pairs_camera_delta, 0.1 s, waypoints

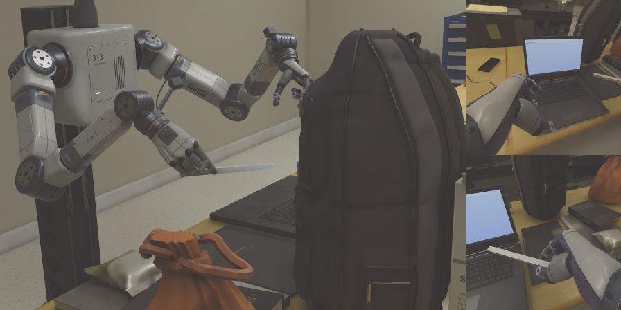R -50 31 1523, 63 66 41, 35 23 -91, 3, tips 15 31 124, 17 54 125, 6 45 63, -10 42 56, -22 41 51. L 152 -141 1863, -35 88 -32, -82 -12 56, 39, tips 16 -9 125, 15 -84 125, 6 -44 74, -10 -41 66, -21 -40 60. Base. Camera 1343, -3 -96 -26

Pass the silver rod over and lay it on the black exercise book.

R: position x=-8 y=+28 z=-51 rotation rx=+0.7 ry=+9.5 rz=+2.0 grip=-3 thumb thumb_x=+1 thumb_y=+10 thumb_z=-3 index index_x=+1 index_y=-9 index_z=-4 middle middle_x=+0 middle_y=-1 middle_z=+1 ring ring_x=+0 ring_y=+0 ring_z=+0 little little_x=+1 little_y=-1 little_z=+0 | L: position x=+0 y=+0 z=+0 rotation rx=+0.1 ry=+0.0 rz=+0.1 grip=-1 thumb thumb_x=+0 thumb_y=+0 thumb_z=-1 index index_x=+1 index_y=-1 index_z=+0 middle middle_x=+0 middle_y=+0 middle_z=+0 ring ring_x=+0 ring_y=+0 ring_z=+0 little little_x=+0 little_y=+0 little_z=+0 | base forward=+0 left=+0 turn_left=+0.0
